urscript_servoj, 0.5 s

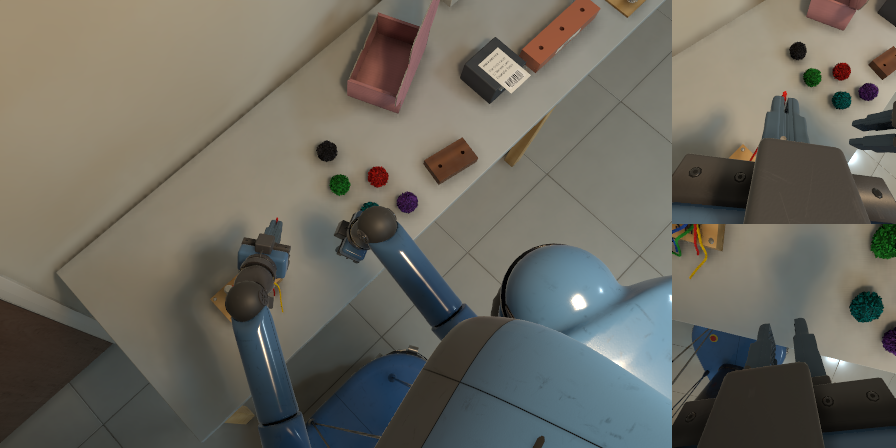R joints 4 -10 113 7 -89 -28, 428 -214 968, 25 11 -96, 41 -91 0, 22. L joints -27 6 98 27 -57 -32, 533 -113 1064, 47 -67 -58, -82 -58 1, 2. Torso joints 845. Base. Camera 156 73 2366, 22 -21 -95, -69 -72 0
servoj([0.0766, -0.1735, 1.9774, 0.1290, -1.5535, -0.4858]) # right
rq_move(195) # right
servoj([-0.4747, 0.1074, 1.7128, 0.4719, -0.9865, -0.5668]) # left
rq_move(249) # left
set_torso([0.845])
set_base([0.000, 0.000, 0.0000])

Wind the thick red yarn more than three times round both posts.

servoj([0.0790, -0.1743, 1.9780, 0.1312, -1.5536, -0.4881]) # right
servoj([-0.2501, 0.1340, 1.6175, 0.4766, -1.1001, -0.6761]) # left
rq_move(255) # left
